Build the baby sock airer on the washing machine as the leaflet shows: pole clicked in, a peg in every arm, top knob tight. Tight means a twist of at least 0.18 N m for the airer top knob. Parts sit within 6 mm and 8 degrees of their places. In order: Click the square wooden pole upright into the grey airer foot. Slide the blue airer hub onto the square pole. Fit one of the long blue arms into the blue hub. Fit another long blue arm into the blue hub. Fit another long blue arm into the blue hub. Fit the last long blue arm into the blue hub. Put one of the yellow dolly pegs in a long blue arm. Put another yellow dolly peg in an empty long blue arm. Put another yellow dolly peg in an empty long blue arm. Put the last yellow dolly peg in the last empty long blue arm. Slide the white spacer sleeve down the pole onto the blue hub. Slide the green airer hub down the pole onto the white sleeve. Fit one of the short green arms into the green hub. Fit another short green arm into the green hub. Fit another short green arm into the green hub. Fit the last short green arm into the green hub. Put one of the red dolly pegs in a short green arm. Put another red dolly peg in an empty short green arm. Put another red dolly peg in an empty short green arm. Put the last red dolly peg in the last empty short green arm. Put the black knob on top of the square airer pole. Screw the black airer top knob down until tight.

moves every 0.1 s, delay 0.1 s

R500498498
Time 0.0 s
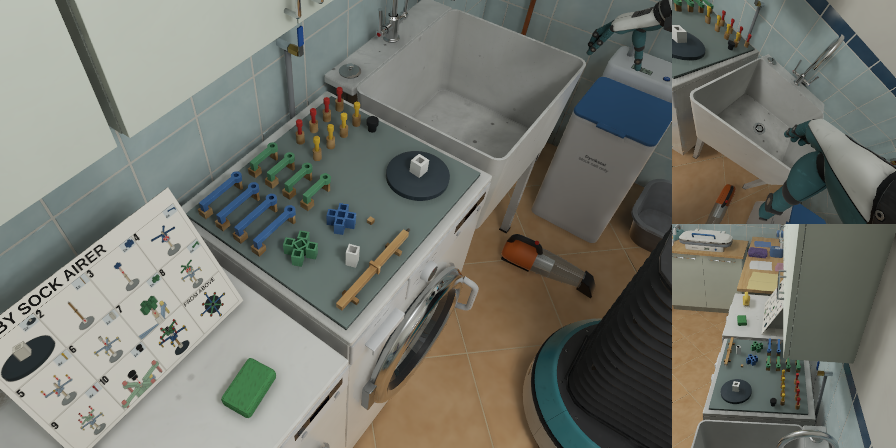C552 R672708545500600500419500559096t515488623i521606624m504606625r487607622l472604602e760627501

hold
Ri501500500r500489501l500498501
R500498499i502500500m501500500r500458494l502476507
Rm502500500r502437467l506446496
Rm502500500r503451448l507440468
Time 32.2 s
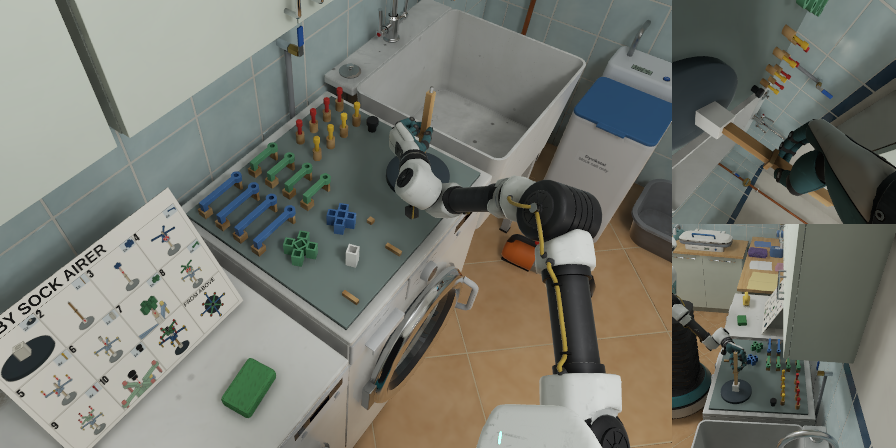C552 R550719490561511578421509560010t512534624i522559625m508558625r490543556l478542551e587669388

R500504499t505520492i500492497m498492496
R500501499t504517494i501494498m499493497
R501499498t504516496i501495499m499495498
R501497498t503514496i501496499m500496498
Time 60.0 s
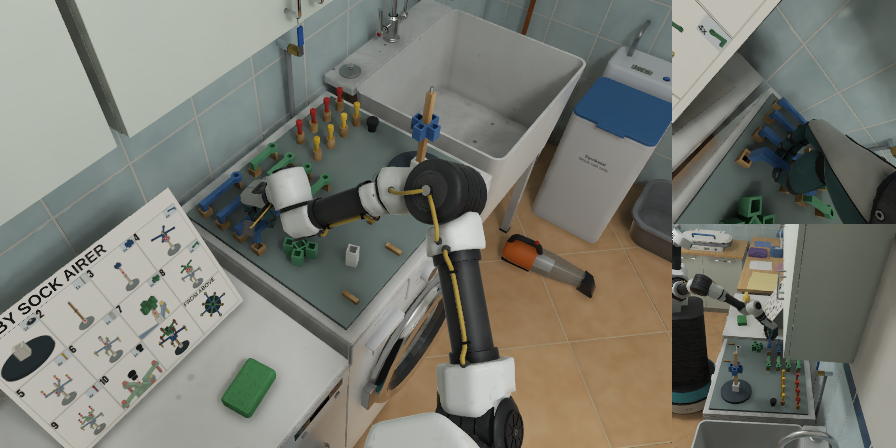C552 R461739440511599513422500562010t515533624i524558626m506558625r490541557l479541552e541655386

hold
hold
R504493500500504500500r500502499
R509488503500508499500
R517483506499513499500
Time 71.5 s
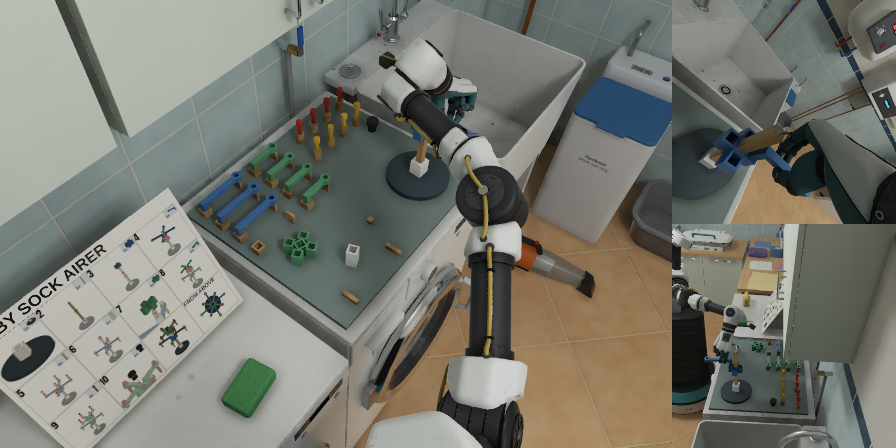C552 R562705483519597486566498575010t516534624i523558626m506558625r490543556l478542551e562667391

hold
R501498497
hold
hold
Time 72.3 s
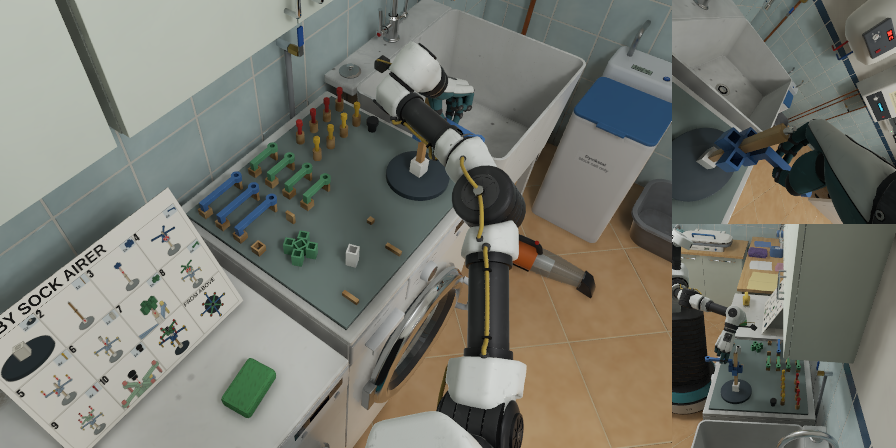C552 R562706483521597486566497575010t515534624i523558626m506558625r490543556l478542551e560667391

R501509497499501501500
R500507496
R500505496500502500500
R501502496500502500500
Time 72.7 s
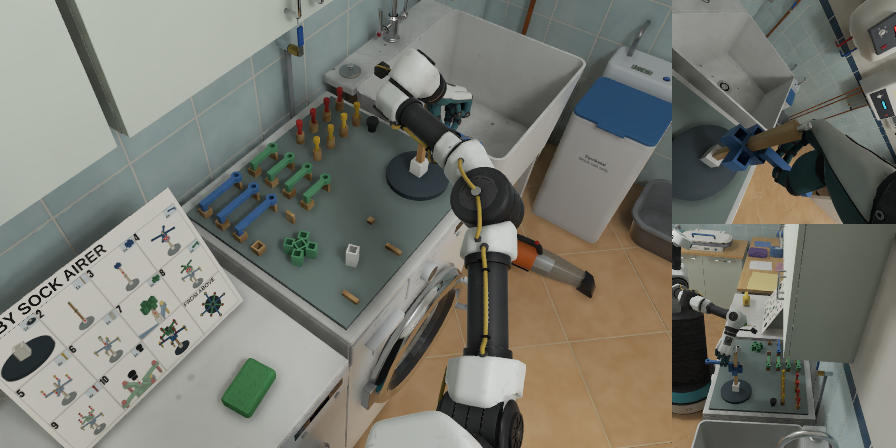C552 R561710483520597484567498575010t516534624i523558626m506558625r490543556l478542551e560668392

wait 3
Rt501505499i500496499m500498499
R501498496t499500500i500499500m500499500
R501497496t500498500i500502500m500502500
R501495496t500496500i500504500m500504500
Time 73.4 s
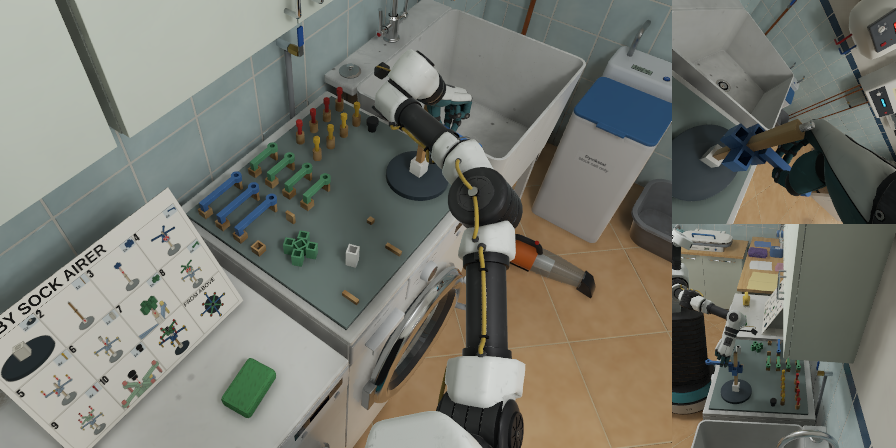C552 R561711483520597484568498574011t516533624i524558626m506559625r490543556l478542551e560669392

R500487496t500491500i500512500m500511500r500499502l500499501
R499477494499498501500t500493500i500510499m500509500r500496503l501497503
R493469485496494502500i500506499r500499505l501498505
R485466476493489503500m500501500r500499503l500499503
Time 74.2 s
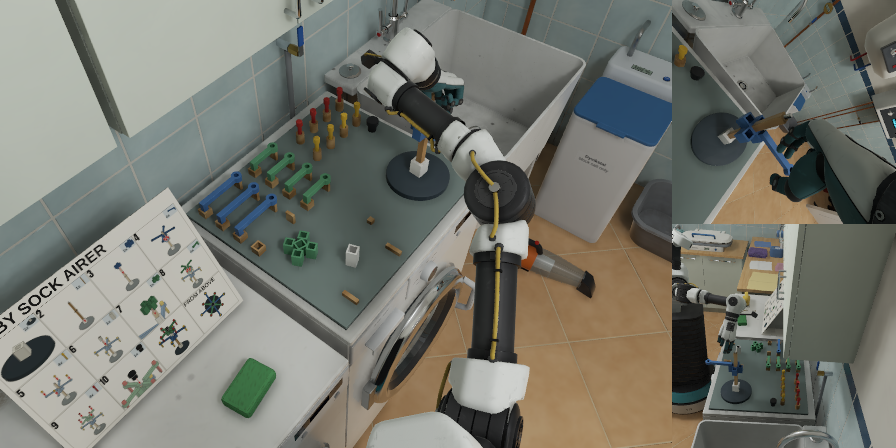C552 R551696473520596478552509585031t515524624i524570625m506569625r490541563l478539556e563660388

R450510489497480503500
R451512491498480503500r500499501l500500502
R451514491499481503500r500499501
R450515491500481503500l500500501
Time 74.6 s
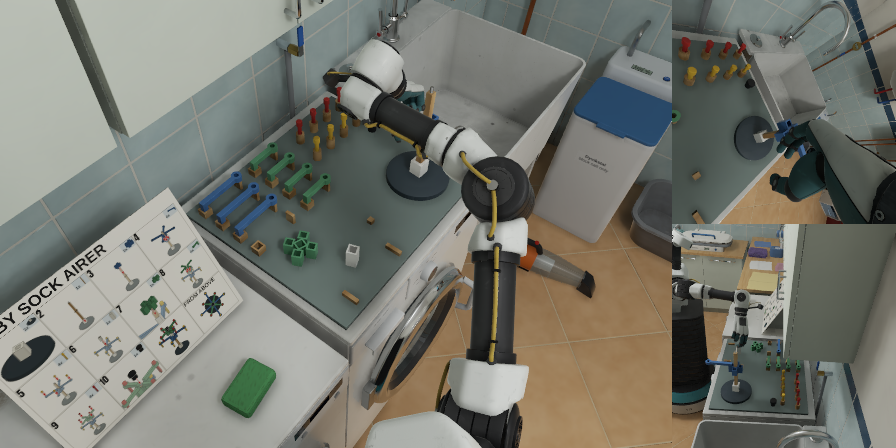C552 R531700469523595480527514595031t515524624i524570625m506569625r490541565l479539559e560656386

R449517491500480504500
R450518491500480504500
R451518491501481504500
R451518491502481504500
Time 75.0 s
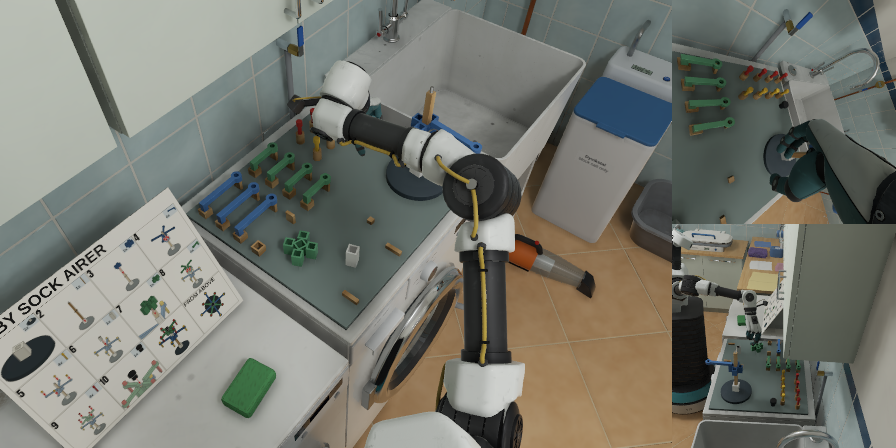C552 R511707466524596485499515599031t515524624i524570625m506569625r490540566l479539559e553652385

R451519490502480504500
R452519490502480504500
R452520489502481504500
R453519488502481505500
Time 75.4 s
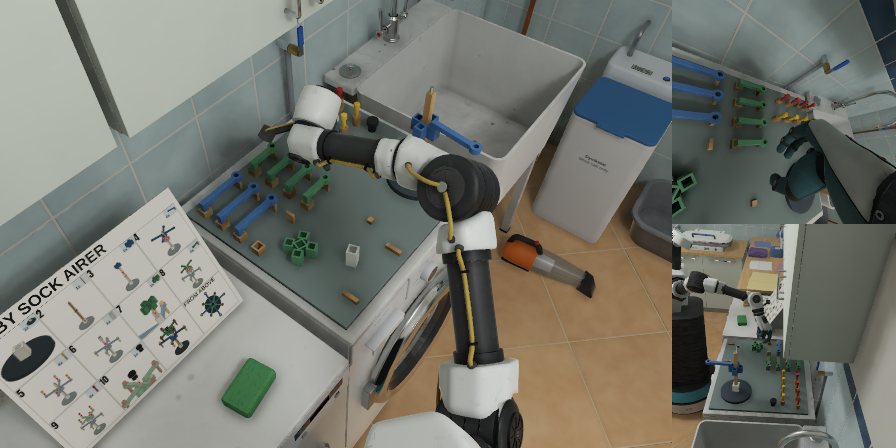C552 R491715462523597494472513595031t515524624i524570625m506569625r490540566l479539559e544651383

R455520488502481505500
R457520488503481504500
R457521487503480504500
R459521487503481504500
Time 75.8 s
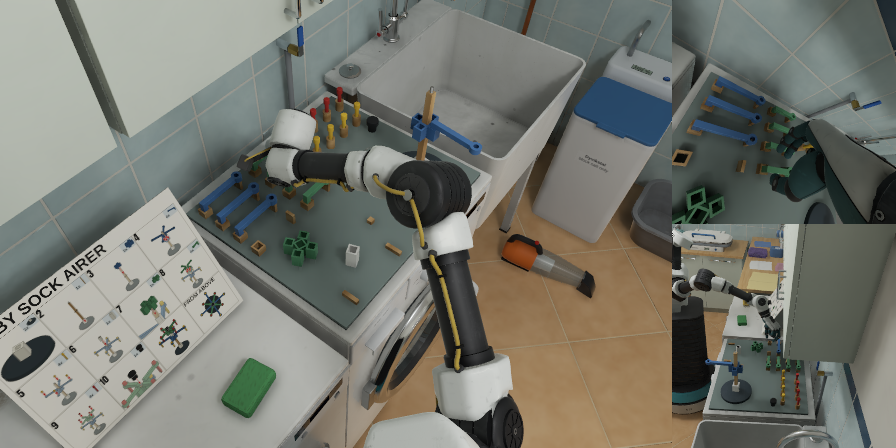C552 R472724458519598502447509585031t515524624i524570625m506569625r490540566l479539559e533651382

R464520488504482504500
R470519489504483504500
R479515491503486503500
R487510493502490502500
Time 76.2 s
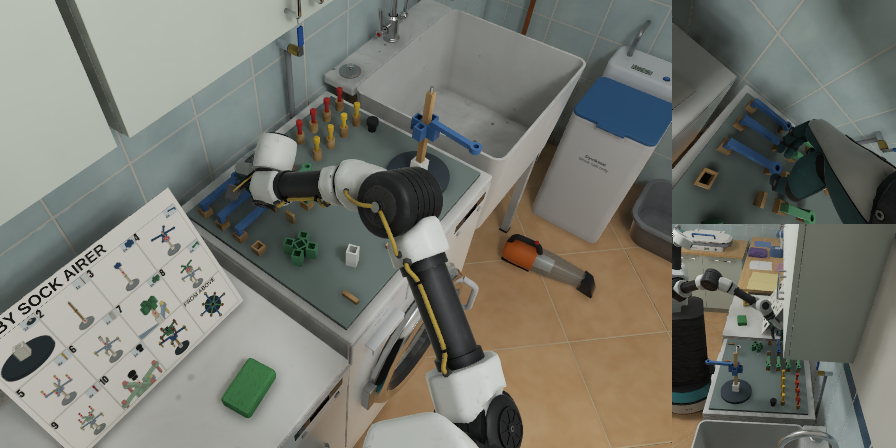C552 R457733454513599510427503568031t515524624i524570625m506569625r490540566l479539559e523654380

R494504496
R499501497501498501500
hold
hold
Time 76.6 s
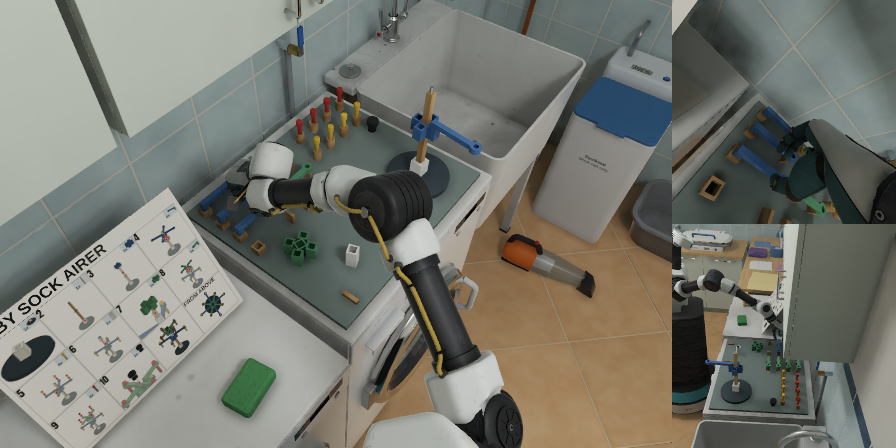C552 R453737453511599513421500561031t515524624i524570625m506569625r490540566l479539559e521655380

hold
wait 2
R501498499
hold
hold
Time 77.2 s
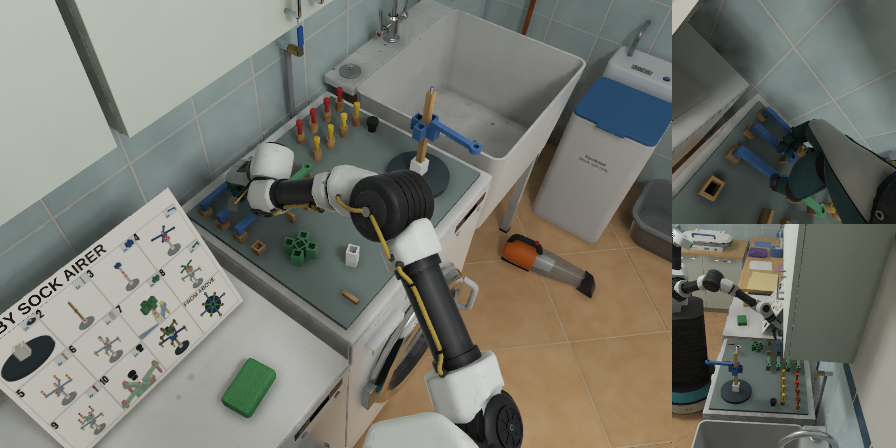C552 R453737453510599513421500561031t515524624i524570625m506569625r490540566l479539559e521655380

hold
R502507497
R502516497
R502522498
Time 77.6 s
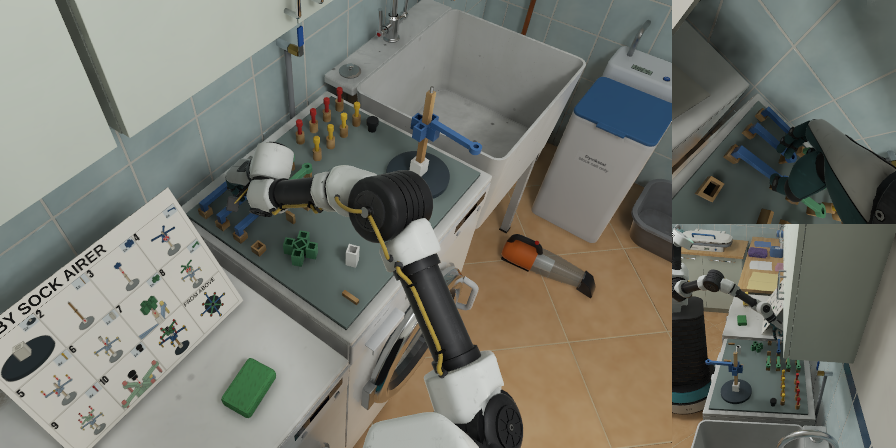C552 R453738453510599514421500561031t515524624i524570625m506569625r490540566l479539559e521656380

R501521498
R501518497
R502514497
R502507498
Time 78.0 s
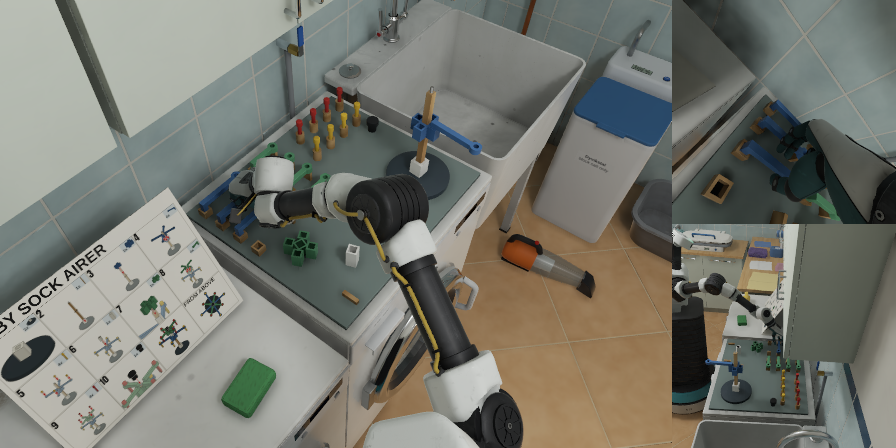C552 R453747453511599513421500561031t515524624i524570625m506569625r490540566l479539559e520660382

hold
R501499497
R501498497
hold
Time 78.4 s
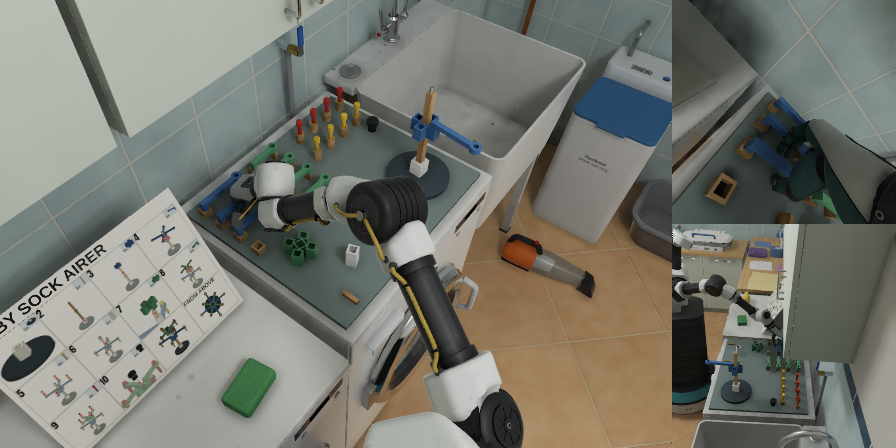C552 R453749453511599513421500561031t515524624i524570625m506569625r490540566l479539559e520662383

Rt500505500i500496500m500495500
hold
Rt500505500i500496500m500495500
Rt500504500i500496500m500495500
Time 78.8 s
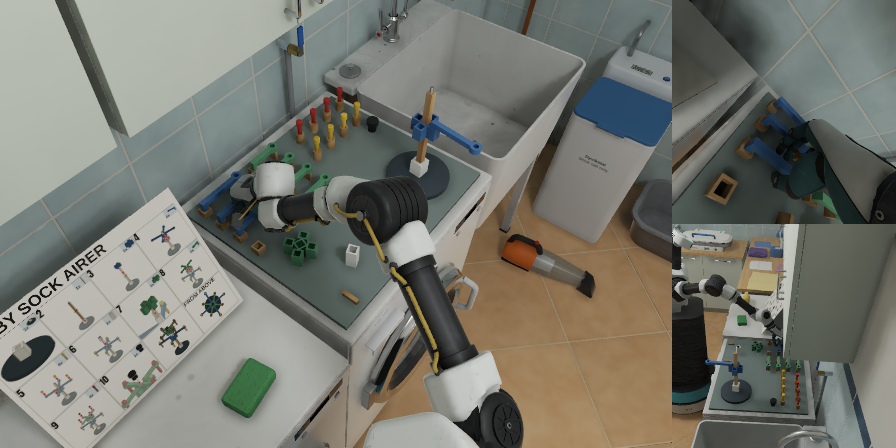C552 R453749453510599513421500561023t515528624i524566625m506565625r490540566l479539559e520662383

Rt500504500i500496500m500495500
Rt500504500i500496500m500495500
Rt500504500i500496500m500495500
Rt499502500i500496500m500499500
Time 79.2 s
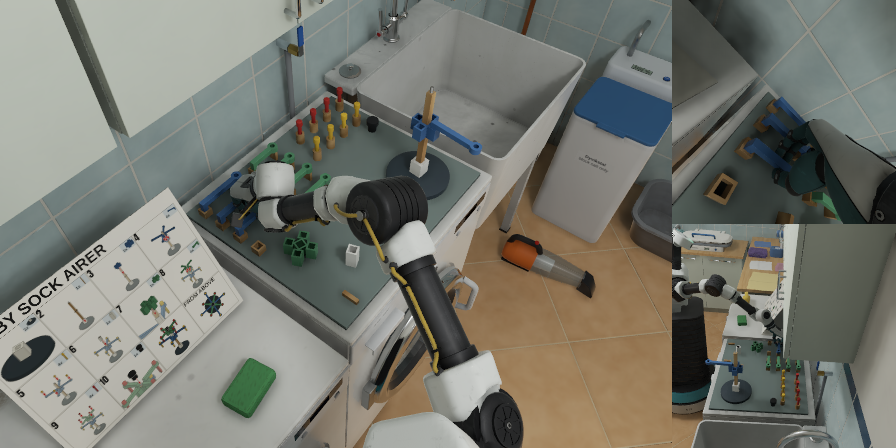C552 R453749453510599513421500561013t516532624i524561625m506560626r490540566l479539559e520662383

Rt499499500i500495500
Ri500497500m500500499
Rt500506498i499499499m500496498
Rt501512497i499498499m500494498r500500497l500501498
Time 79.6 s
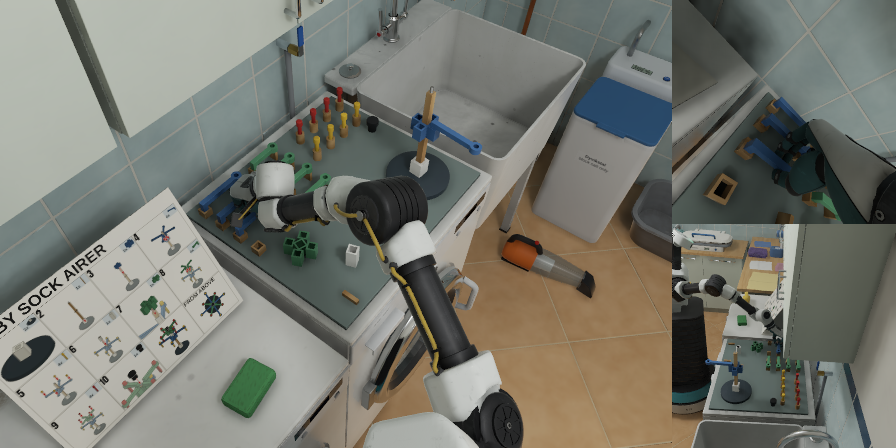C552 R453749453510599514421500561013t515531625i524558626m506559625r490540566l479539559e520661383

Rt501514496i499496498m499493498l501500497
Rr500500497l501501497
R501495498i499495498r500500497l501501498
R501489498500501500500r500500497l501500498
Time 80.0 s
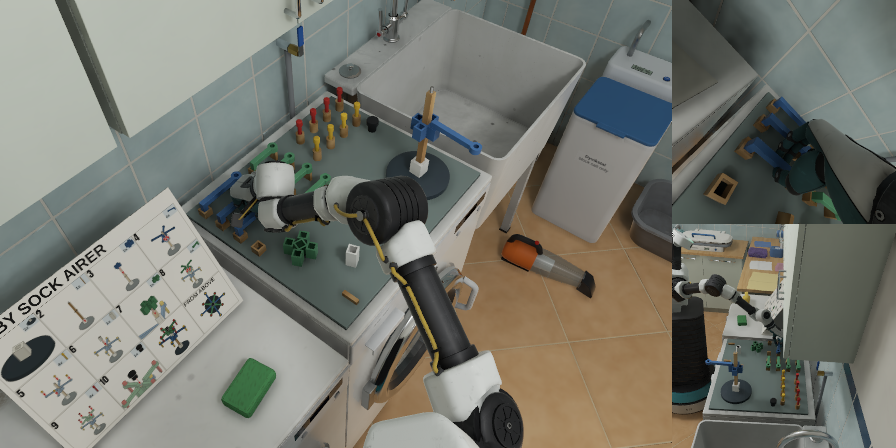C552 R453749453511599513421500561010t515534624i524559625m506558626r490540563l479540556e520662383

R501481497r500500497l500500498
R501474497
R504467497m500493497r500501497l500500498
R509460498
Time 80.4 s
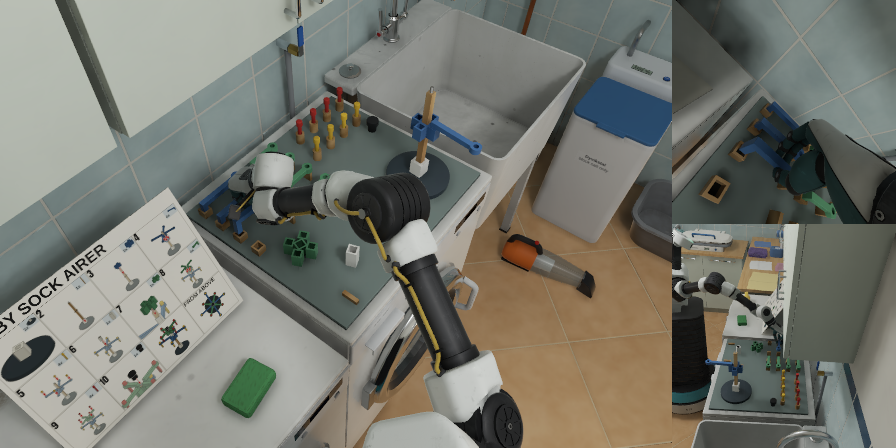C552 R453742453511599513422500562010t515534624i523559625m506558626r490540559l479540554e520658382

R513453497l500501498
R512448493500500499500r499501498
R511448489
R512449488
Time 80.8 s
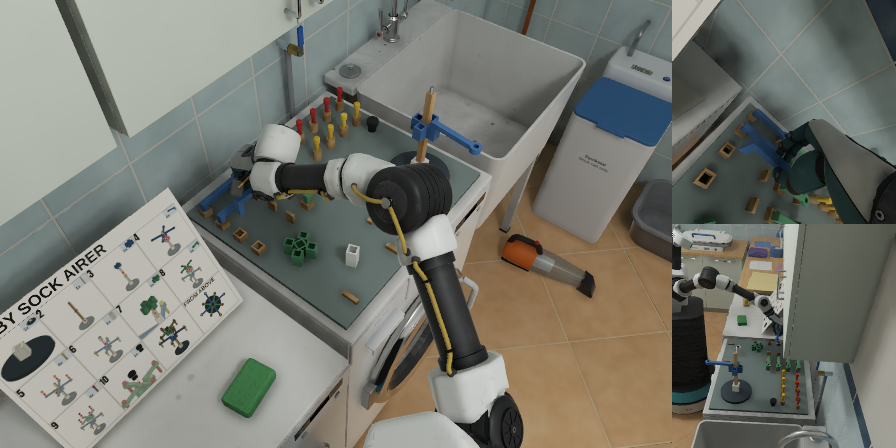C552 R457723452511599513421500562010t515534624i523559625m506558626r490542557l478541552e527650379

R513457490r500502499l500501499
R512468492499499500500
R509481495
R504490497
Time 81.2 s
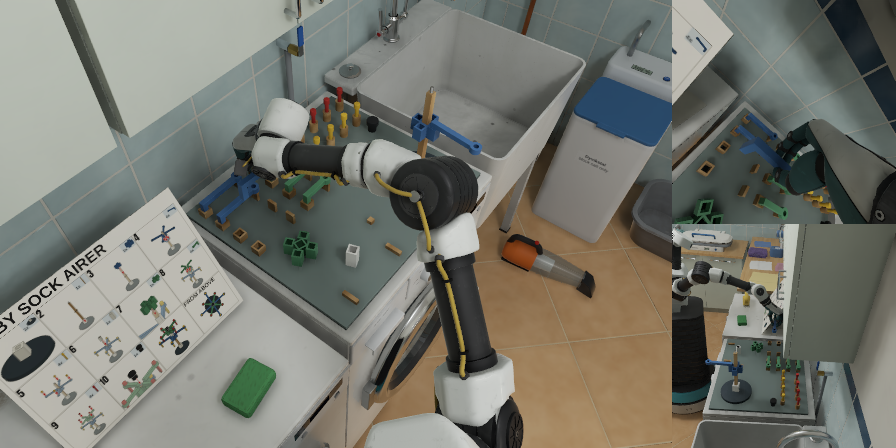C552 R461708449511599513421501561010t515534624i523559625m506558626r490543556l478542551e534643376

hold
hold
hold
hold
B500496498
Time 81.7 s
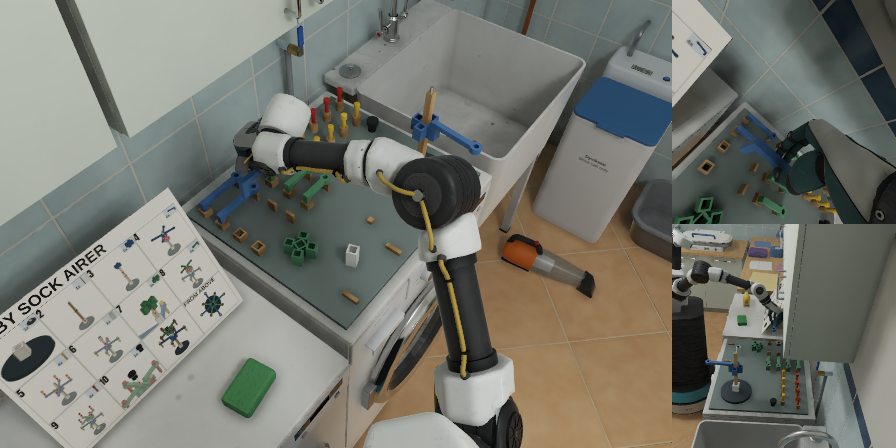C552 R462707449511599513421501561010t515534624i523559625m506558626r490543556l478542551e535642375

B499490495
B497483492
B496476488
B495470485
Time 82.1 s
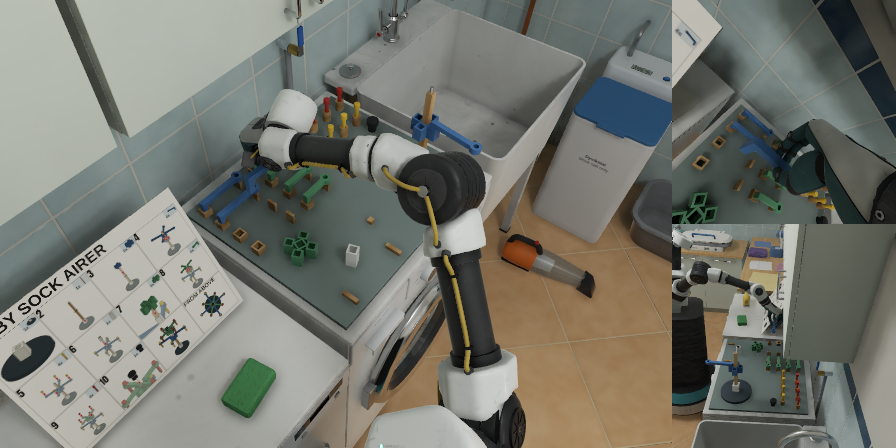C552 R466707453511599513422501562010t515534624i523559625m506558626r490543556l478542551e539642379

B495465483
B494459480
B493456478
B492454477
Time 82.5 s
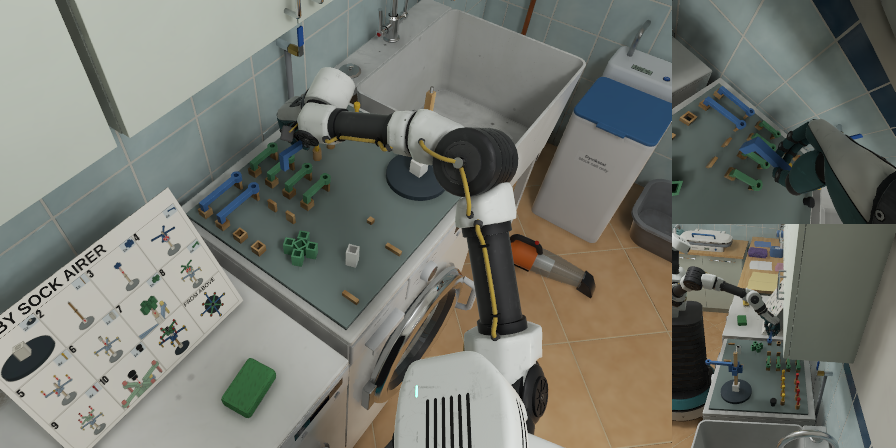C552 R484707470512599512425501566010t515534624i523559625m506558626r490543556l478542551e553642392

B492451475
B492451475
B492450475
B492452477
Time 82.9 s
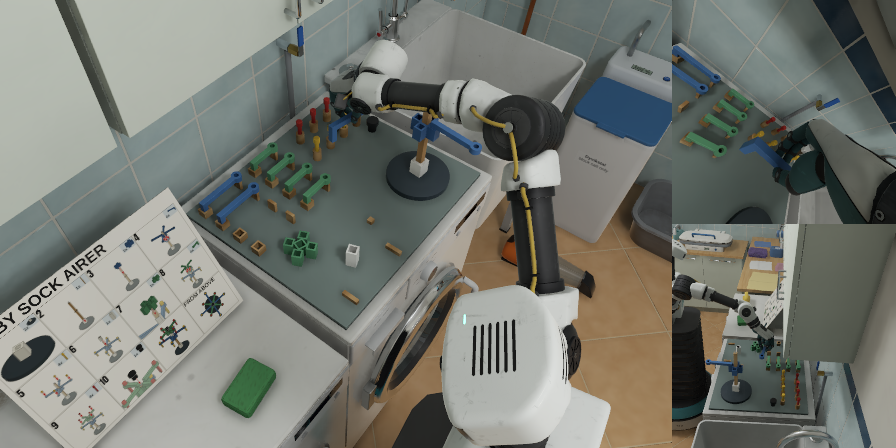C552 R511707492513599511430501572010t515534624i523559625m506558626r490543556l478542551e574642408

Rt501511497i499496499m500492496 B493454477
B494458479
B494463481
B494467484
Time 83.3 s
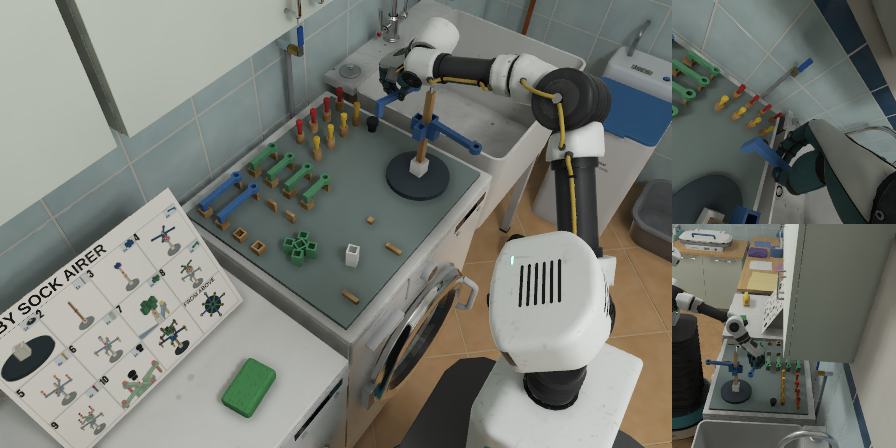C552 R538707511513599510435501576010t515534624i523559625m507557625r490543556l478542551e594642423

B496473487
B497479490
B498486493
hold
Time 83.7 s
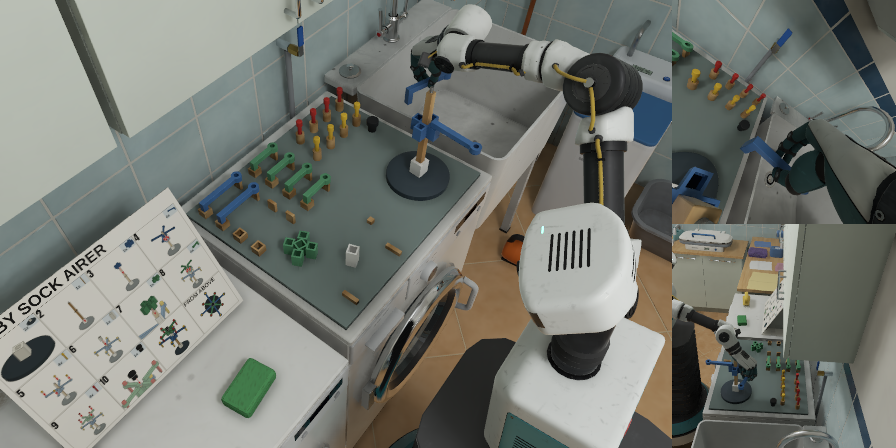C552 R555707521514599509438501579010t516534624i523559625m507557625r490543556l478542551e607642431

hold
hold
hold
hold
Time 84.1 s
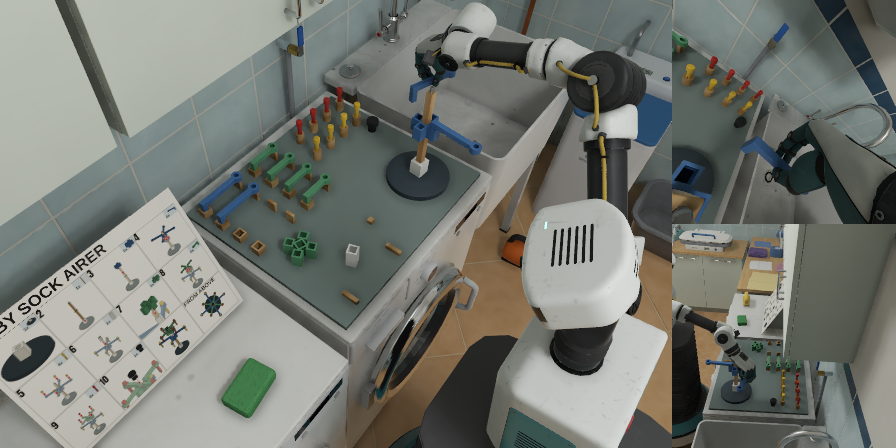C552 R556707522514599510439501579010t516534624i523559625m507557625r490543556l478542551e609642432

hold
hold
hold
R504492491500498500500
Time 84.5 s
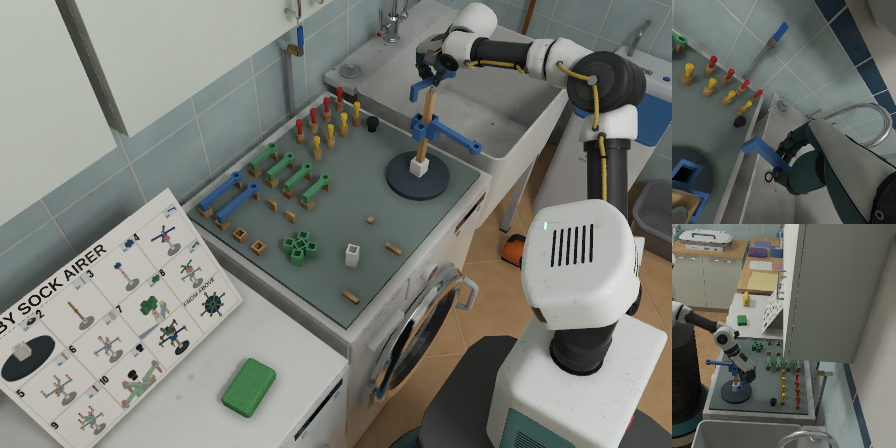C552 R557707522514599509439501579010t516534624i523559625m507557625r490543556l478542551e609642432

R508485485500496500500
R513478476501494501500
R516477470502492501500
R515483468502490500500
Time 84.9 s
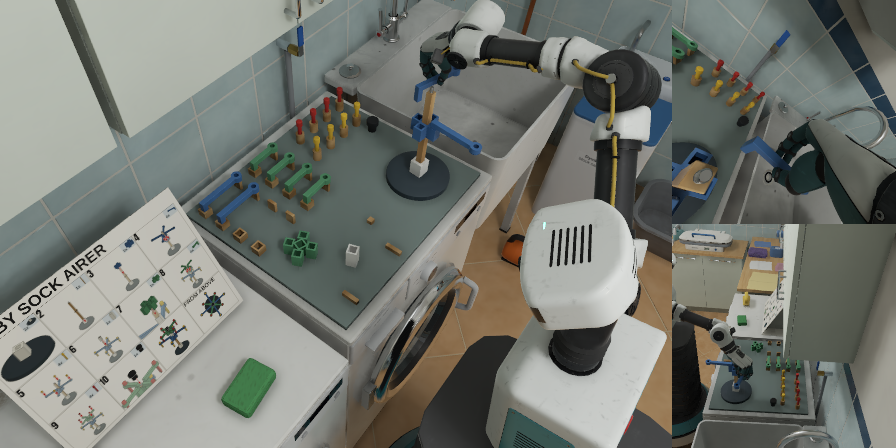C552 R559703518513599511435500576010t516534624i523559625m507557625r490543556l478542551e617640430

R511493470502490500500t499511497i500496499
R505502477502491500500
R501505484501493500500
R500503492
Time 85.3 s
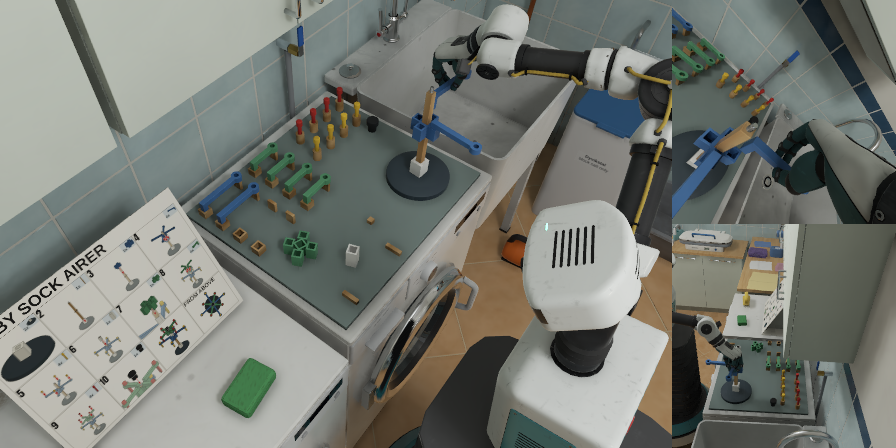C552 R564699507511598516426497567010t515533625i524559625m507557625r490543556l478542551e635643427

R500499496500499500500
R500498497
hold
hold
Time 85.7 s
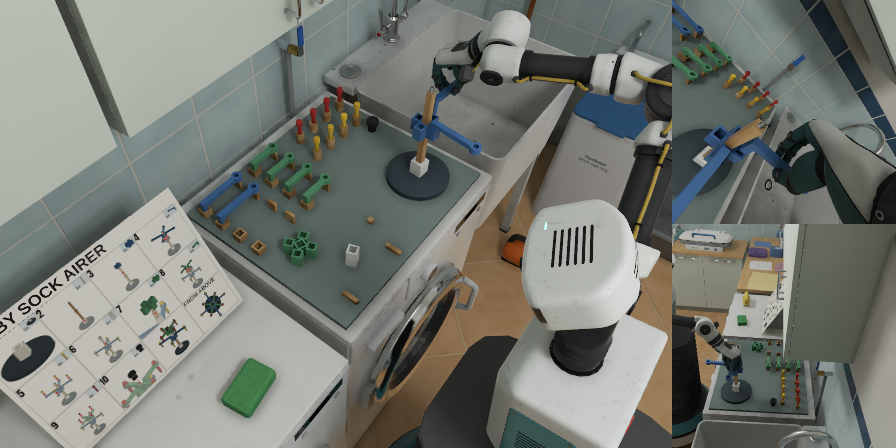C552 R563700505510598516424497564010t515533625i524559625m507557625r490543556l478542551e637645428

R503501499498499506500
R506504500497499512500
R508506500497500515500
R507507499499500513500
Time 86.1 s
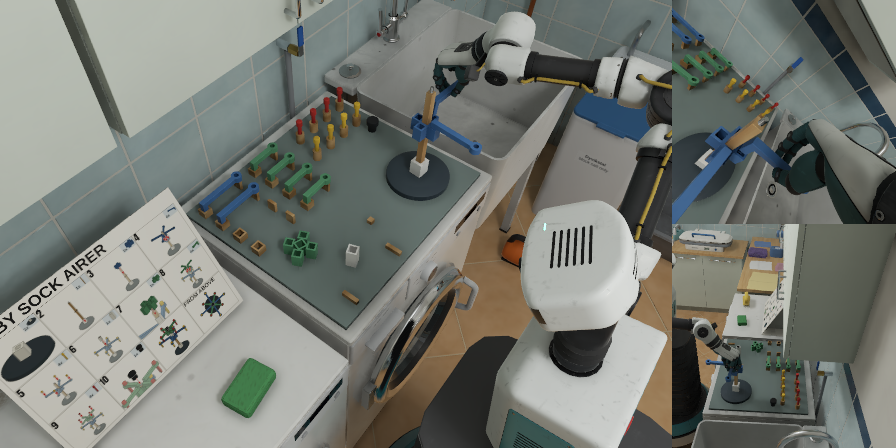C552 R564701505503599514423493564010t515533625i524559625m507557625r490543556l478542551e643651429

R503505498500500508500
R500503498
R500500498
R501500497500500499500
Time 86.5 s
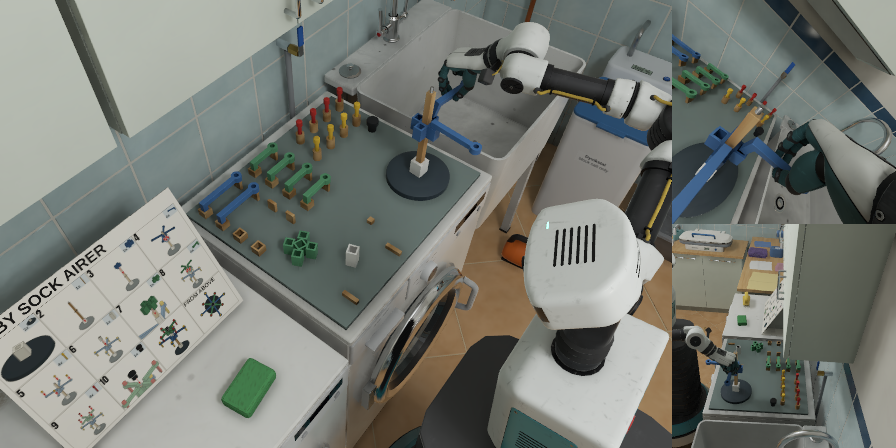C552 R566704506490599513425484564010t515533625i524559625m507557625r490543556l478542551e652666433

R501499498500500496500
R499498499500500493500
R495497499501500488500
R491496498501499486500
